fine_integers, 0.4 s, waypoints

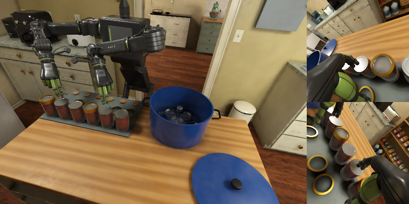R 490 -175 146, -1 0 -100, 73 69 0, 89, tips 15 -5 124, 23 98 126, 6 99 126, -10 41 64, -21 39 58. L 466 72 146, 1 1 -100, -73 -68 -1, 88, tips 15 4 125, 24 -98 125, 6 -99 126, -10 -40 65, -22 -40 58. Base. Camera 995 482 596, -77 -21 -60, -30 95 5
48950,-17519,14619,-12419,-28785,-28,8885,1512,-535,12444,2337,9820,12589,610,9881,12551,-983,4133,6393,-2148,3903,5817,46624,7163,14626,-28700,12421,-38,8796,1512,444,12471,2384,-9815,12530,619,-9891,12552,-1011,-4016,6481,-2206,-4046,5761,0,0,0

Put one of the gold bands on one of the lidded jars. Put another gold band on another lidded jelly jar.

43754,-14184,10213,-12388,-28752,-26,8806,1520,-525,12448,2331,9826,12586,609,9911,12543,-981,4009,6598,-2106,3900,5905,41481,10604,10137,-28707,12387,86,8797,1518,440,12474,2385,-9840,12519,617,-9951,12555,-1012,-3987,6618,-2111,-3927,5904,0,7,-3
